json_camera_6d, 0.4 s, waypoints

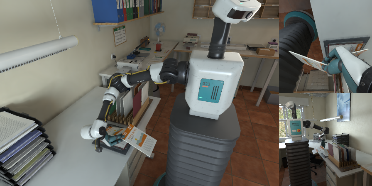R -104 274 940, 88 -9 46, -23 77 59, 0, tips 14 38 124, 21 50 125, 7 51 125, -12 49 121, -28 102 104. Base. Camera 864, -4 -86 -51
{"arm": {"position": [-0.104, 0.274, 0.940], "rotation": [0.404, 0.633, -0.660, -0.234, 0.769, 0.594], "gripper": 0.000, "thumb": [0.014, 0.038, 0.124], "index": [0.021, 0.050, 0.125], "middle": [0.007, 0.051, 0.125], "ring": [-0.012, 0.049, 0.121], "little": [-0.028, 0.102, 0.104]}, "base": [0.000, 0.000, 0.000]}

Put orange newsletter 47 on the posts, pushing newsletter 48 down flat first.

{"arm": {"position": [-0.105, 0.264, 0.957], "rotation": [0.405, 0.632, -0.661, -0.232, 0.770, 0.595], "gripper": 0.000, "thumb": [0.017, 0.072, 0.108], "index": [0.019, 0.029, 0.114], "middle": [0.005, 0.041, 0.119], "ring": [-0.011, 0.045, 0.119], "little": [-0.028, 0.102, 0.104]}, "base": [0.000, 0.000, 0.000]}
